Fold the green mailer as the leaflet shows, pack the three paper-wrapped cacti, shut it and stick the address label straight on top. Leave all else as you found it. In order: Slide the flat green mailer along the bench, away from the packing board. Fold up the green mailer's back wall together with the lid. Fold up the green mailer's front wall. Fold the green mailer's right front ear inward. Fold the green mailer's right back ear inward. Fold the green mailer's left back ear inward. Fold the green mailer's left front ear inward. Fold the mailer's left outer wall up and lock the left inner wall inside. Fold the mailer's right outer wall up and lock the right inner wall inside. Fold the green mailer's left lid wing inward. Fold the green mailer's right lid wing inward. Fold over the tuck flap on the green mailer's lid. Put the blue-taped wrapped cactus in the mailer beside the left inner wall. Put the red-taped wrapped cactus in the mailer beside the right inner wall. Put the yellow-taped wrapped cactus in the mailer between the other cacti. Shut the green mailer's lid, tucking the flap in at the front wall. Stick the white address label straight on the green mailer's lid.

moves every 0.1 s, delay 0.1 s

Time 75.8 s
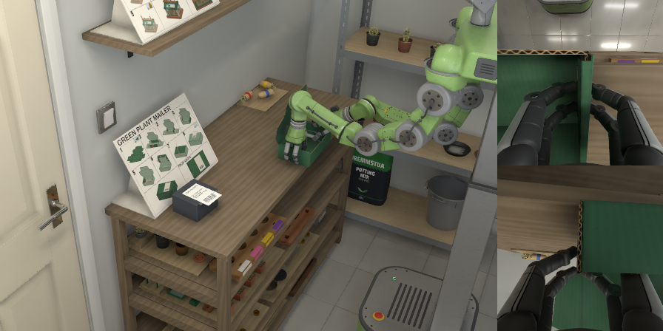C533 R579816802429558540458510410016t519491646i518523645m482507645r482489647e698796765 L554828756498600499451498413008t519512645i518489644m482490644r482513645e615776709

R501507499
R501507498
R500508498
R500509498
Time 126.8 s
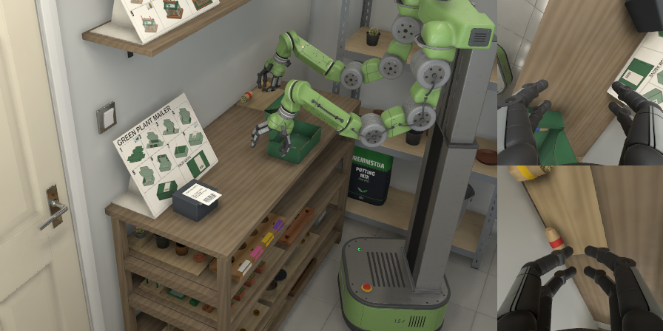C533 R529806868464592512561533428015t518483647i518514647m482513647r482486647e618775837 L526797727463593508407463496096t518556647i518444647m482445647r482556646e618774722

R539497464492523500500t500505500i500495500m500495500r500506500
R539496464493523500500t500505500i500495500m500495500r500506500
R539497464493523500500t500505500i500495500m500495500r500506500
R539497464492524501500t500505500i500495500
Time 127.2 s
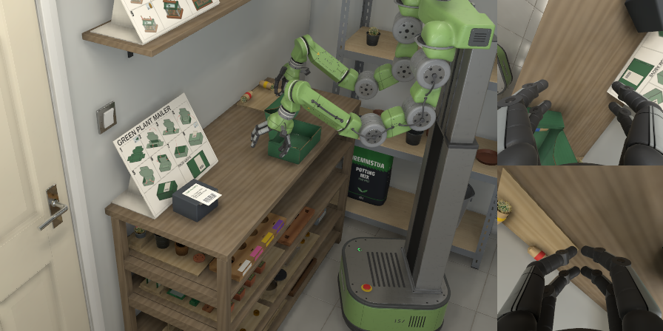C533 R548805851467593514528524407002t518490647i518508647m482507647r482493647e635782827 L526797727463593508407463496096t518556647i518444647m482445647r482556646e618774722

R539497465492524501500t500505500i500496500r500503499
R539497465492523500500t500502499i500497499m500495498r500505498
R539497464492523500500t500506497i500491496m500489495r500510495
R539497464493523500500t500504498i500493497m500492497r500508497
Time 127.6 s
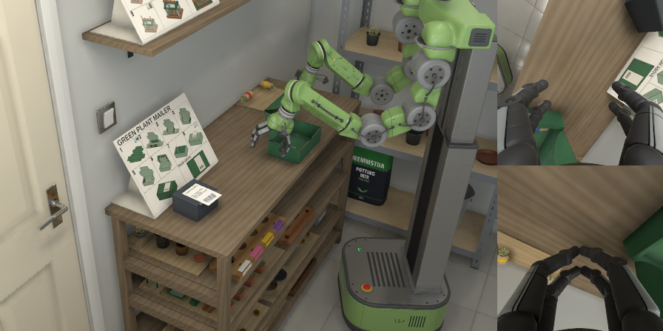C533 R565803836470594515494513401000t518493646i518506647m482506647r482494647e649784822 L526797727463593508407463496096t518556647i518444647m482445647r482556646e618774722

R539498465493523500500
R537498464492523500500r500507497
R535498461492523500500i500495498m500493497
R525498457496519499500
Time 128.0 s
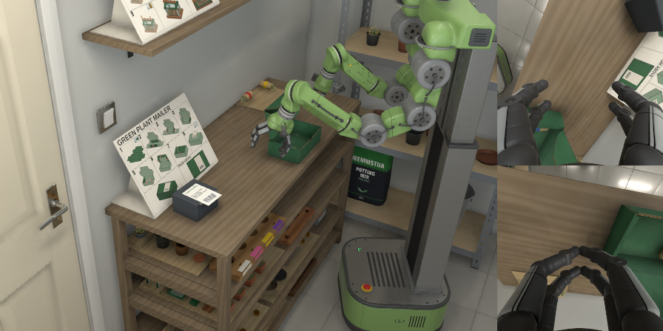C533 R579803823474595515464504407000t518493647i518505647m482506647r482494647e659785821 L526797727463593508407463496096t518556647i518444647m482445647r482556646e618774722

R510499451502512497500t500503499r500506497
R494501449506506495500
R482503450508503494500m500494497
R472505459509502494500t500503498r500506497
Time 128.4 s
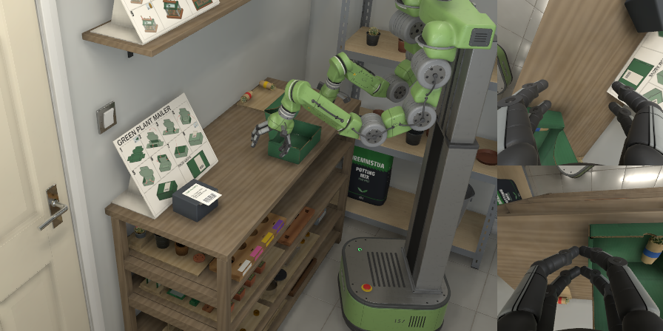C533 R581803802481595523450511414000t518493647i518505647m482506647r482494647e657779819 L526797727463592508407463496096t518556647i518444647m482445647r482556646e618774722

R463509473508501494500
R461511487507501495500
R468510498506501496500r500505497
R480506504503500498500i500496498m500495497
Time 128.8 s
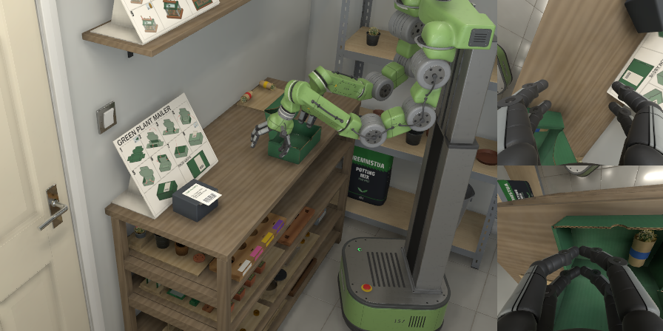C533 R566807792491593536450527418000t518493646i518505647m482506647r482494647e638772807 L526797727463593508407463496096t518556647i518444647m482445647r482556646e618774722

R492502504
hold
hold
R501499500r500505498
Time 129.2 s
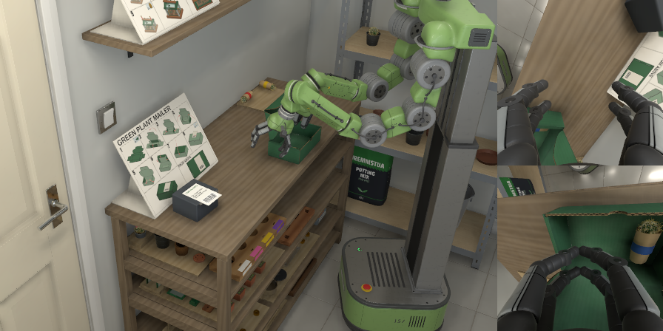C533 R562808793492592538450529418000t518493646i518505646m482506646r482494646e633772805 L526797727463592508407463496096t518556647i518444647m482445647r482556646e618774722

R508497502499500501500t500500499i500499499m500498499r500502499
R522493507496499503500t500489500i500510500m500511500r500490500e524500513 Le499501500
R535489515492498505500t500479501i500523501m500524501r500476501e541500523 Le499502500
R543487524490498506500t500477501i500526501m500526501r500474501e552501530 Le499502500
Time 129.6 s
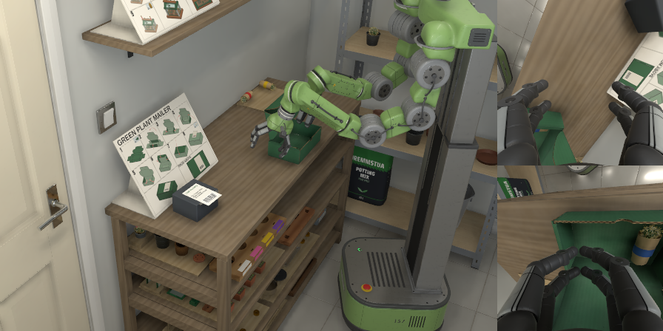C533 R568806795488594533450524417007t518487646i518510646m482511646r482490646e638772808 L525797727463593508407463496096t518556647i518444647m482445647r482556646e618775722

R541489535489499507500t500485500m500518500r500481500e554503531
R532493545489499507500r500492499e553506526
R515497549492495505500i500503499 Le499498500
R495500549498487502500
